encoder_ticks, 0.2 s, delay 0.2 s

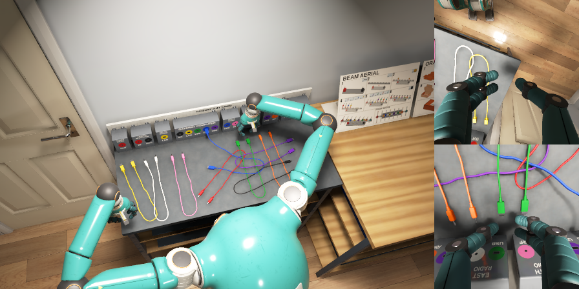R joints 110 89 -83 103 102 -83 -34, 500 -341 80, 4 2 -100, 30 95 3, 25, tips 0 -22 145, 12 21 147, -12 20 147. L joints 98 103 -55 124 112 -95 -41, 381 327 147, 1 -1 -100, 0 100 -1, 27, tips 0 23 146, 12 -21 147, -12 -21 147. Torso joints 410. Base. Camera -161 270 1384, 44 -29 -85, -53 -85 2
3301,3064,1107,3224,3214,1103,1660,25,0,-22,145,12,21,147,-12,20,147,3165,3218,1419,3462,3323,966,1581,27,0,23,146,12,-21,147,-12,-21,147,410,0,0,2048

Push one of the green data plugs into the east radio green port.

3282,3080,1103,3237,3207,1121,1652,25,0,-21,145,12,21,146,-12,21,146,3166,3217,1419,3462,3323,965,1581,27,0,23,146,12,-21,147,-12,-21,147,410,0,0,2048
